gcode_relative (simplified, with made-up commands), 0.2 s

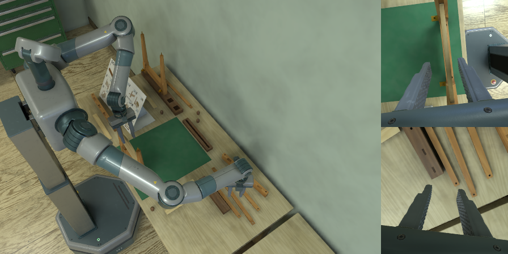R 600 -662 970, 0 0 -100, 81 -59 0, 46. L 299 -130 1058, -1 -20 -98, -100 -2 1, 48. Base. Camera 5 -1095 2448, 35 49 -80, 83 -56 2

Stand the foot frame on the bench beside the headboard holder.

T2 G91 G1 X20.8 Y26.2 Z4.8 A0.5 B1.0 C8.1 S48.5
